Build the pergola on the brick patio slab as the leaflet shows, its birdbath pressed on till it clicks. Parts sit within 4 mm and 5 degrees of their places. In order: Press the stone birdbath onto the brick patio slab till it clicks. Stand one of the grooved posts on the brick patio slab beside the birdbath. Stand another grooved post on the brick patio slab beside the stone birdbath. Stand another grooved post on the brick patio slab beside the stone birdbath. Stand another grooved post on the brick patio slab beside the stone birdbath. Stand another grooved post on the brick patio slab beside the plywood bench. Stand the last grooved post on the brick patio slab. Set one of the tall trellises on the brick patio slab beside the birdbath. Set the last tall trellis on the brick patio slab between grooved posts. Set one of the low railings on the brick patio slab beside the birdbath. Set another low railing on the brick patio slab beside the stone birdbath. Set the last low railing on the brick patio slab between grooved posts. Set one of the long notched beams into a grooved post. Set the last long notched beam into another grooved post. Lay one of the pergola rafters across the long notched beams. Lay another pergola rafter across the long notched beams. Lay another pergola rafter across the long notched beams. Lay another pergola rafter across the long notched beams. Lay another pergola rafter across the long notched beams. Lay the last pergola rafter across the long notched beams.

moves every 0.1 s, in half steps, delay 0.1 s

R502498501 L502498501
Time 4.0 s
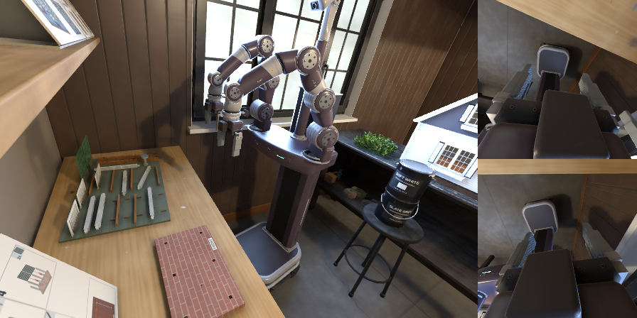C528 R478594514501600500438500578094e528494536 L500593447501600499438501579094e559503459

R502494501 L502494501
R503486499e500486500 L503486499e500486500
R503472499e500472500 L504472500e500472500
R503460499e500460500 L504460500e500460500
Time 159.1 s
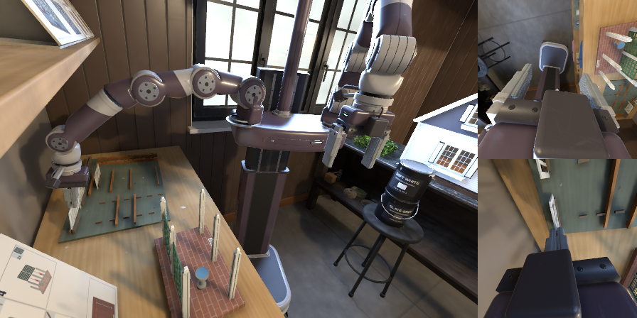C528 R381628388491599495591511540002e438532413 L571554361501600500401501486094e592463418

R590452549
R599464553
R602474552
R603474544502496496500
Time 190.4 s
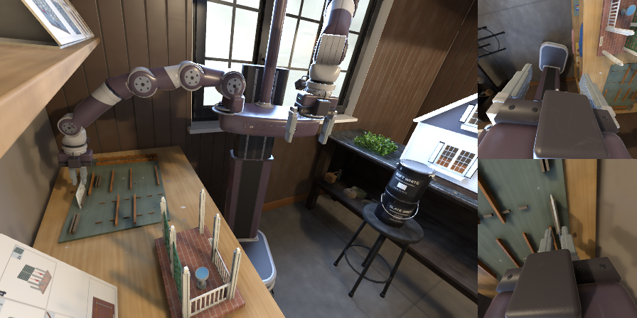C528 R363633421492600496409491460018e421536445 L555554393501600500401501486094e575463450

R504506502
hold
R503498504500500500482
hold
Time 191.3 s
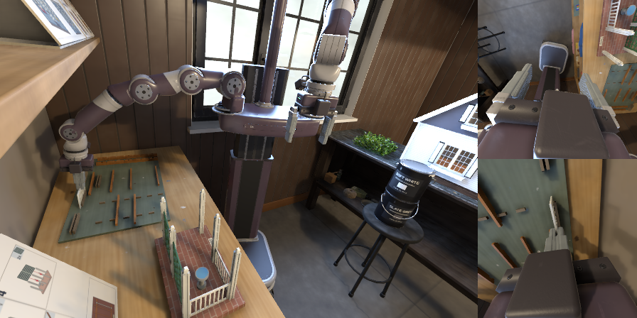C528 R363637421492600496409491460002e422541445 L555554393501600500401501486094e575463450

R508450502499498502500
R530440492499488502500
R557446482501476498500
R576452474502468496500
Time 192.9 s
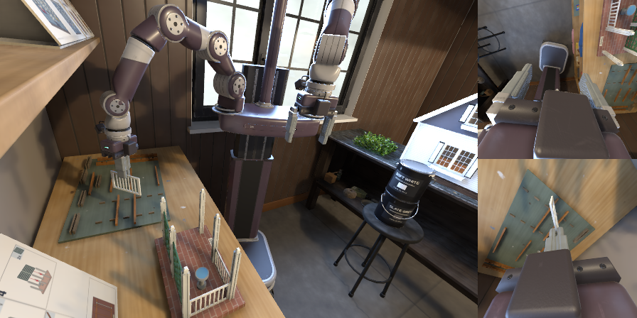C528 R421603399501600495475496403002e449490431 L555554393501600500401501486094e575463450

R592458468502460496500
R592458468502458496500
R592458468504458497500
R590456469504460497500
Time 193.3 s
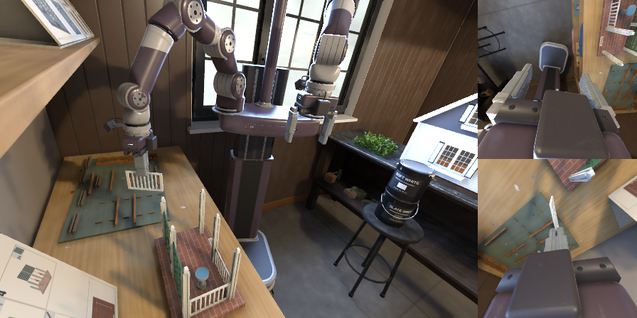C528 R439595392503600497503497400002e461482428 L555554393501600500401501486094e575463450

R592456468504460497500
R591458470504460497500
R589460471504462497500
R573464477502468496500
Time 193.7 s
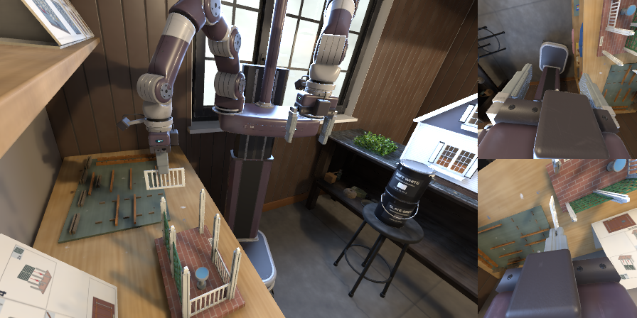C528 R457586385504600501531500405002e473477427 L555554393501600500401501486094e575463450

R557472482502474496500
R536486488502484496500
R523498493501490498500
R512508497
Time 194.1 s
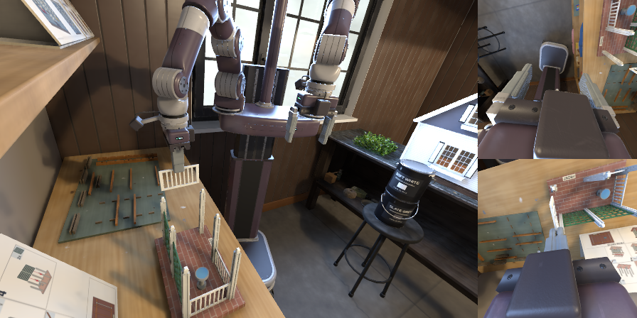C528 R468582381505600504546501411002e479475426 L555554393501600500401501486094e575463450

R506512501
R504508502
R501502503
hold
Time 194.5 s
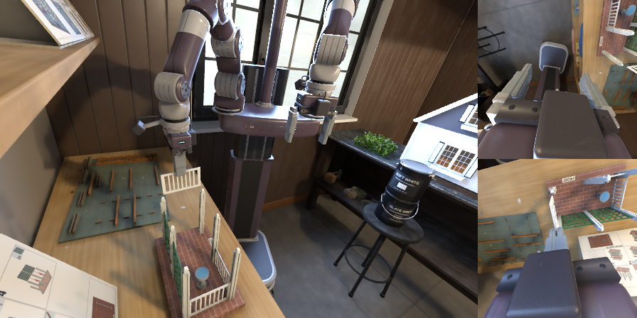C528 R468584381505600503547501412002e479476425 L555554393501600500401501486094e575463450

hold
R505504503
R509512504
R509516504
R505518504
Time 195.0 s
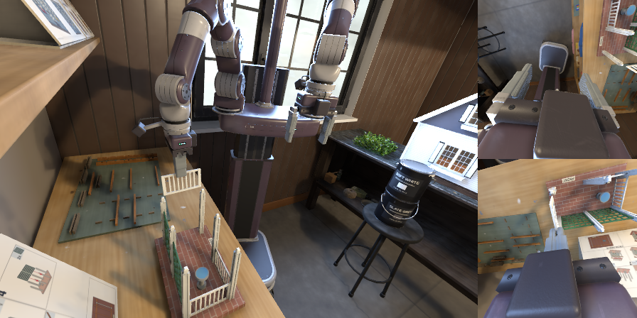C528 R469586381505600503547501412002e480476424 L555554393501600500401501486094e575463450

R501520503
R501518503
R502510501
hold
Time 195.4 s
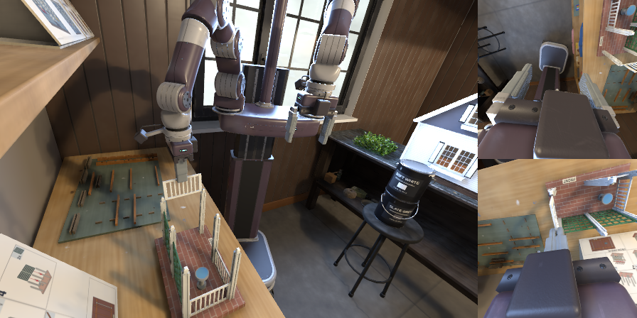C528 R469590381505600504547501412002e479479422 L555554393501600500401501486094e575463450

hold
hold
hold
R500498504
R498500504
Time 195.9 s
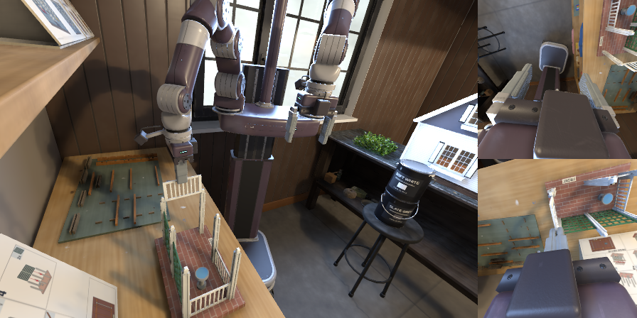C528 R469591381505600503547500412002e479479422 L555554393501600500401501486094e575463450

R499504502
R501510503
hold
hold
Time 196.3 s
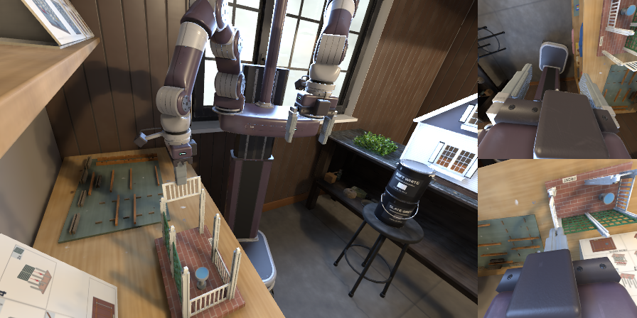C528 R469592381505600503547501412002e479480421 L555554393501600500401501486094e575463450

hold
R505518504496498505500
R506540505495498506500
R506558505495500506500
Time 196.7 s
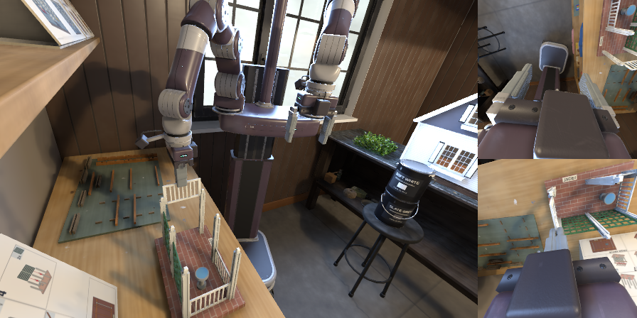C528 R469595382504600502548500412002e479480421 L555554393501600500401501486094e575463450

R504568502
R502584501
R502598501
R502600501
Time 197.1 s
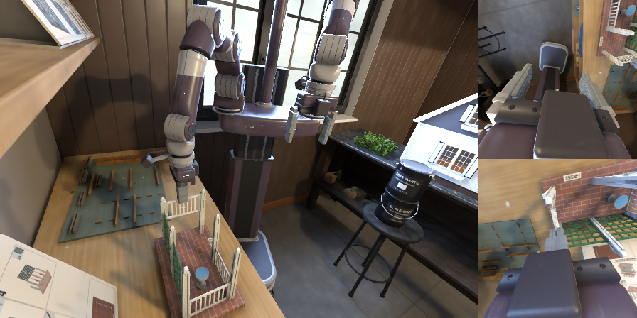C528 R469614382502600501547500412002e477494412 L555554393501600500401501486094e575463450

R502594501
R501574503
R501554503
R503540504
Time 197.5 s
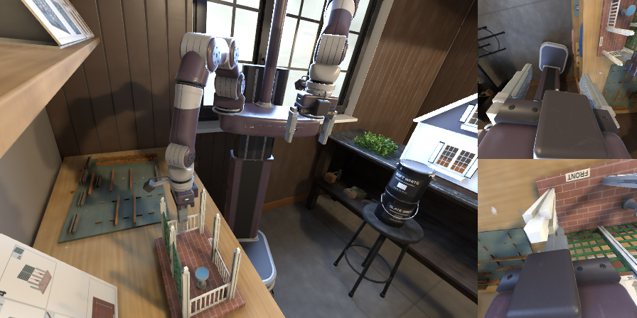C528 R469629382502600501547500412002e476505407 L555554393501600500401501486094e575463450

R504532502
R502518501
hold
hold
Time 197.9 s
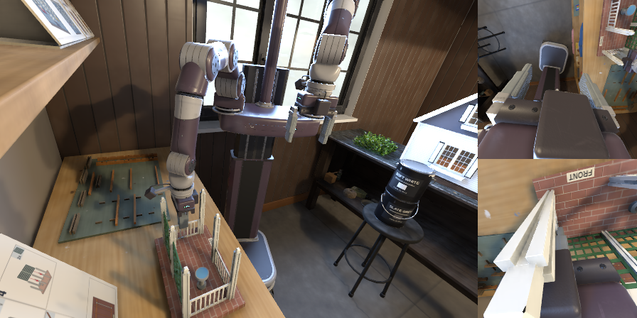C528 R470634382501600500547500412002e475511406 L555554393501600500401501486094e575463450

hold
R501504503500500500512
hold
hold
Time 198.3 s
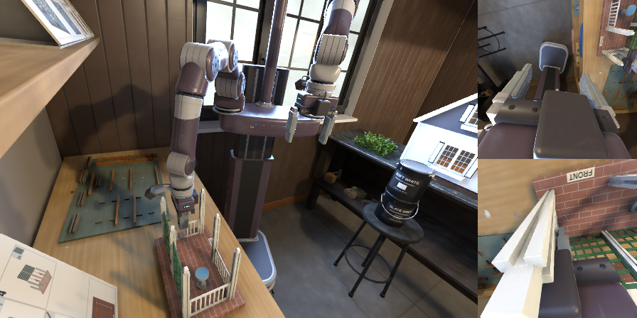C528 R470635382501600501547500412014e475512406 L555554393501600500401501486094e575463450

hold
R501482503
R503456504
R501428503
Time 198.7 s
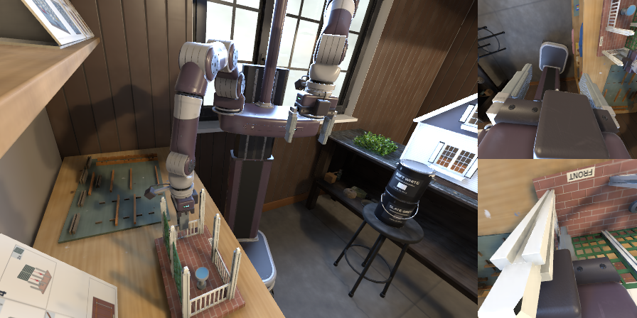C528 R469633382502600500547500412014e475511406 L555554393501600500401501486094e575463450

R501412503
R490422517500510500503
R470450541500528500500
R448478564501548498503
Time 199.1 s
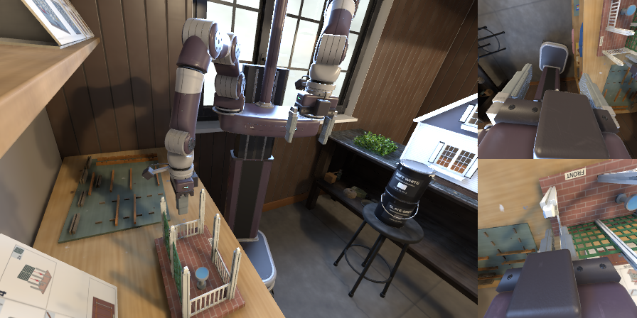C528 R467617385501600499539499408017e475495413 L555554393501600500401501486094e575463450

R434492580503560499500
R428498588502566501505
R426500593502568501500
R425498595502570501503e432490546 Le500502500
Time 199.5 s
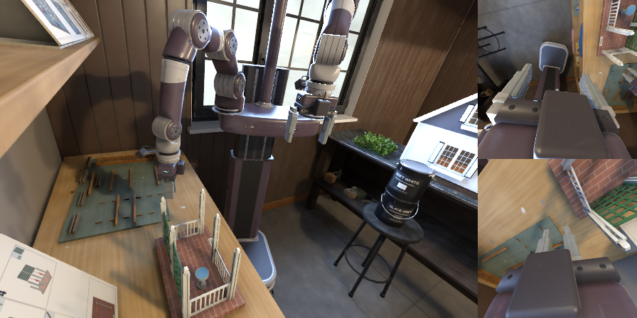C528 R452616402502600499495499400025e463492422 L555554393501600500401501486094e575463450

R426498593502568501500
R426500593502570501503
R426500593502568501500
R427498596502568501500
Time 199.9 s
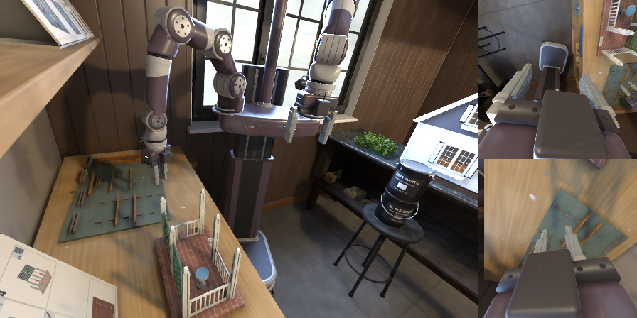C528 R437616420502600499448500414031e450491434 L555554393501600500401501486094e575463450

R427498596501568503500
R427498594501568503500
R425498595502570501500
R427498596502568501500
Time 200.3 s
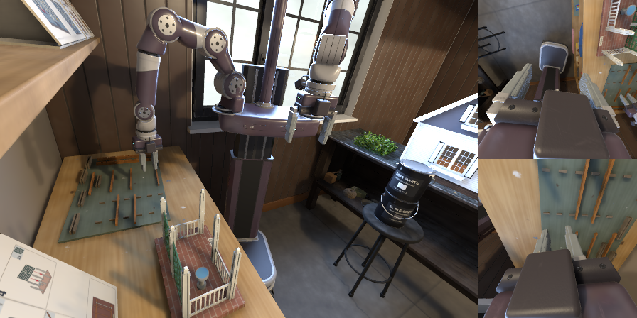C528 R423616437501600498418499443031e442491445 L555554393501600500401501486094e575463450

R427498596504570502500
R427502594504568502500
R427506594502568501500
R428514592502570501500
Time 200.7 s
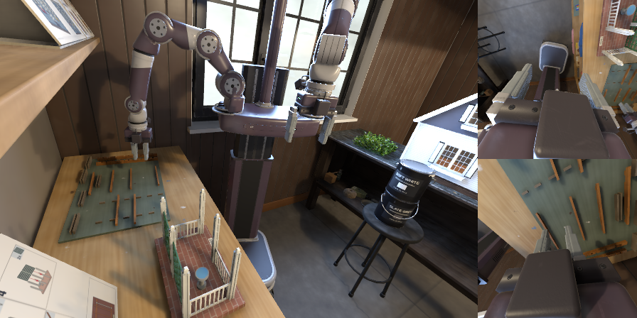C528 R408616455500600499401500489031e433493459 L555554393501600500401501486094e575463450

R429524590502570501500
R430534589502568501500
R431538587502568501500
R431540587502570501500
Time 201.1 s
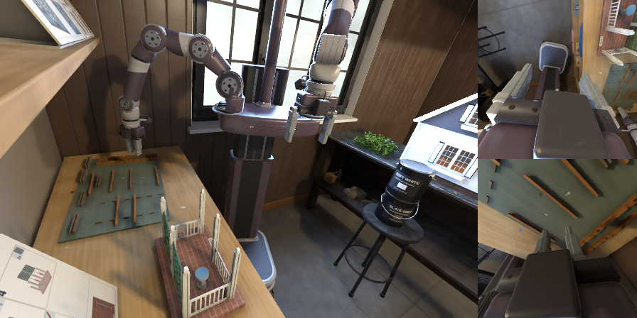C528 R393622473501600499407501537031e426501473 L555554393501600500401501486094e575463450

R433540588502570501500
R434540584502568501500
R435538582502566501500
R445534571503556504500
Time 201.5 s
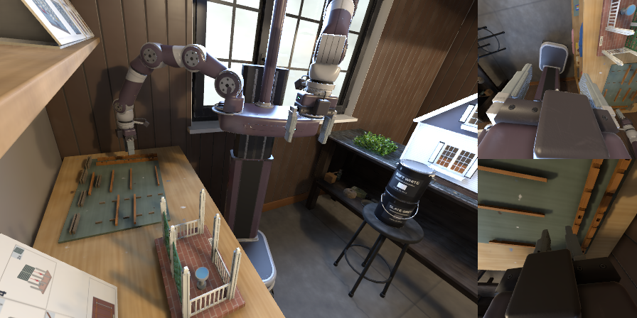C528 R377632492501600499440502580031e419519486 L555554393501600500401501486094e575463450

R459526556503544504500
R475514535501528503500
R491504515
R498500504
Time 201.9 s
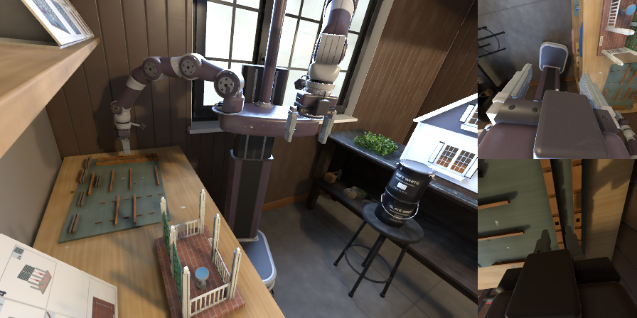C528 R371636500501600499459501591031e418528490 L555554393501600500401501486094e575463450

hold
hold
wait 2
R501498498
hold
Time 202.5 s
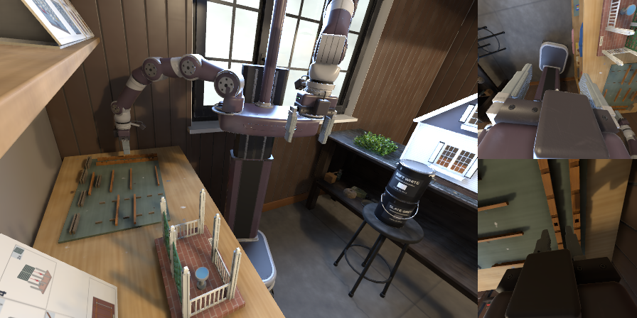C528 R371636500500600500459500591031e418528490 L555554393501600500401501486094e575463450

hold
R503498499
hold
R503502499500500500492
R504518500
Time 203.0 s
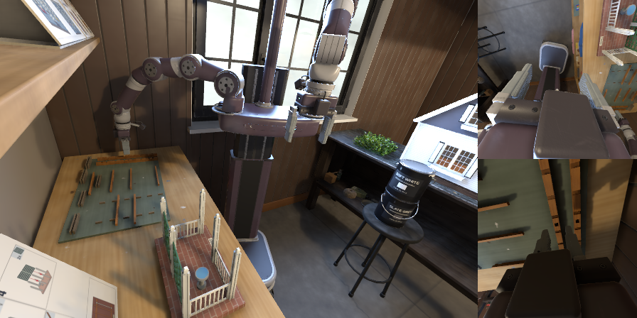C528 R371636500500600500459500591030e418528490 L555554393501600500401501486094e575463450

R507534499500502500500
R507542499
R506544496
R505540498
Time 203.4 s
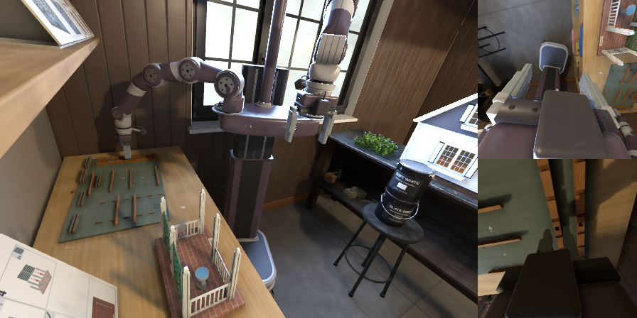C528 R372644499500600500460500592023e418534490 L555554393501600500401501486094e575463450

R503534499
R502520501
hold
hold
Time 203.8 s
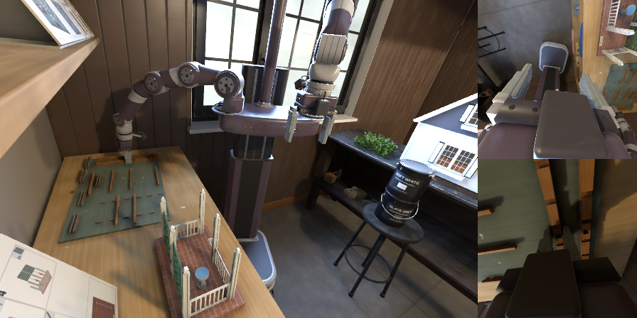C528 R372650499500600500460500592023e419541490 L555554393501600500401501486094e575463450

R504496500500500500477
hold
R503498499
hold
hold
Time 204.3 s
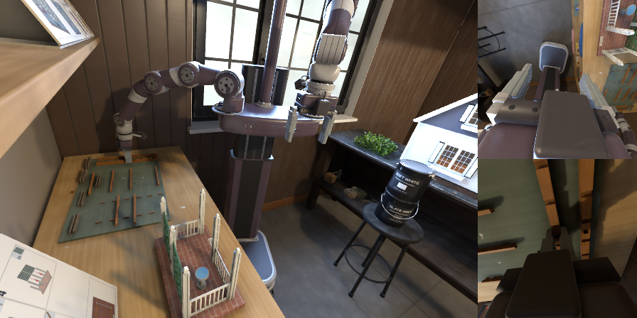C528 R372650499500600500460500592014e419541490 L555554393501600500401501486094e575463450

hold
R502472501
R504446497500498500500
R516432481500492500500
R529434461501486498500
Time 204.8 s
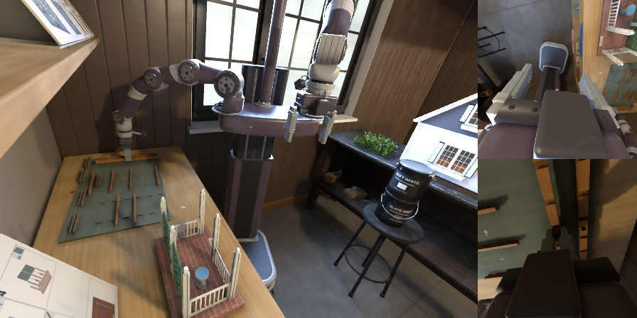C528 R372645499500600500459500591014e418536490 L555554393501600500401501486094e575463450

R541428440501480498500
R547424427501474498500
R551422424499472497500
R552422423499472497500
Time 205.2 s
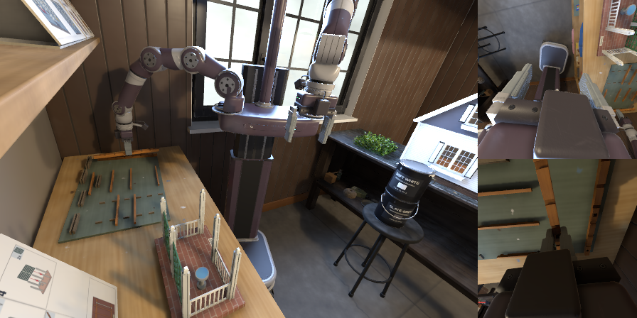C528 R379631488499600501448499585014e420516483 L555554393501600500401501486094e575463450

R552422423499472497500
R552422423499470497500
R553422423499470497500
R553422425498472499500
